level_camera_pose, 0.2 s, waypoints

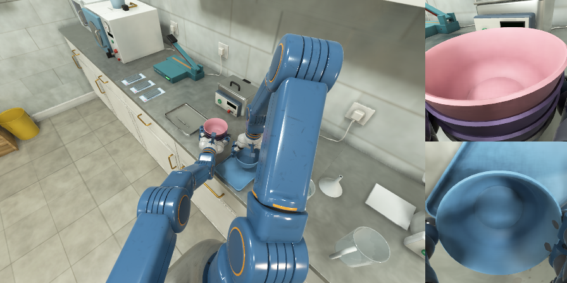R 151 645 488, 0 100 0, -99 0 17, 100, tips 0 -62 117, 15 61 118, -15 60 117. L 12 655 606, 21 12 97, 97 8 -22, 103, tips 0 63 117, 15 -65 119, -15 -61 118. Camera 720, 0 76 65, 100 0 0
R538661372500600500401500517100t500500500i500500500m500500500 L503664401521512597597508478103t500500500i500500500m500500500

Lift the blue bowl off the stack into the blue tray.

R538662372500600500401500517085t500517502i499487502m501484502 L503664401521512597597508478089t500489502i500507503m501510502
